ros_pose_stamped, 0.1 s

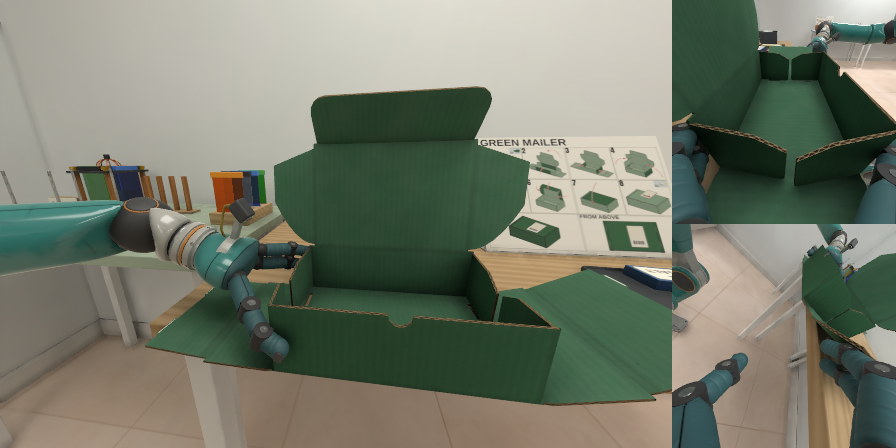R 337 -290 778, 27 86 -43, 68 14 72, 79, tips 0 -49 146, 12 48 147, -12 48 147. L 447 76 820, 1 -93 -36, -100 0 -4, 126, tips 0 95 132, 12 -85 139, -12 -82 142. Base. Head 7 16. Camera 192 11 986, 96 12 -27, 12 -99 0
right_pose: {position: {x: 0.3366, y: -0.2902, z: 0.7782}, orientation: {x: -0.392, y: -0.749, z: -0.526, w: 0.092}}
right_gripper: {position: 0.0794}
right_thumb: {thumb_x: 0.0000, thumb_y: -0.0489, thumb_z: 0.1457}
right_index: {index_x: 0.0115, index_y: 0.0477, index_z: 0.1466}
right_middle: {middle_x: -0.0115, middle_y: 0.0476, middle_z: 0.1468}
left_pose: {position: {x: 0.4472, y: 0.0763, z: 0.8201}, orientation: {x: 0.574, y: -0.592, z: 0.411, w: 0.388}}
left_gripper: {position: 0.1261}
left_thumb: {thumb_x: 0.0000, thumb_y: 0.0947, thumb_z: 0.1316}
left_index: {index_x: 0.0115, index_y: -0.0849, index_z: 0.1390}
left_middle: {middle_x: -0.0115, middle_y: -0.0822, middle_z: 0.1416}
base: {forward: 0.0000, left: 0.0000, turn_left: 0.000}
head: {pan: 0.120, tilt: 0.275}

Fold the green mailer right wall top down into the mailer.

right_pose: {position: {x: 0.3408, y: -0.2747, z: 0.8070}, orientation: {x: -0.367, y: -0.764, z: -0.523, w: 0.084}}
right_gripper: {position: 0.0802}
right_thumb: {thumb_x: 0.0000, thumb_y: -0.0492, thumb_z: 0.1456}
right_index: {index_x: 0.0115, index_y: 0.0488, index_z: 0.1465}
right_middle: {middle_x: -0.0115, middle_y: 0.0480, middle_z: 0.1468}
left_pose: {position: {x: 0.4471, y: 0.0756, z: 0.8191}, orientation: {x: 0.575, y: -0.591, z: 0.410, w: 0.390}}
left_thumb: {thumb_x: 0.0000, thumb_y: 0.0884, thumb_z: 0.1362}
left_index: {index_x: 0.0115, index_y: -0.0794, index_z: 0.1418}
left_middle: {middle_x: -0.0115, middle_y: -0.0753, middle_z: 0.1447}
head: {pan: 0.117, tilt: 0.273}
